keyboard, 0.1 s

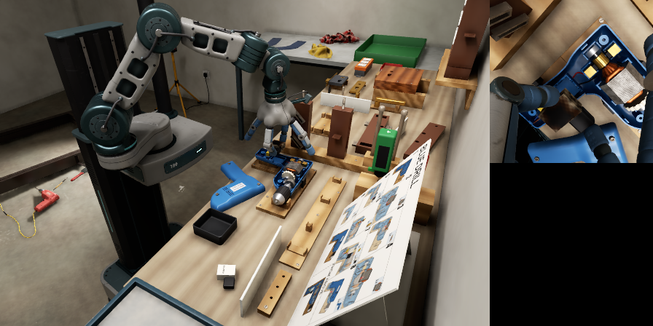R 86 515 879, 8 99 10, -49 13 -86, 46, tips 0 -31 157, 105 0 152, 0 34 157, -107 0 151. Base. Camera 624, -2 55 83, 100 3 0

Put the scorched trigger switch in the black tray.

> a15 s18 k3 q3 l3 x15 index -2 0 1 ring 2 0 1
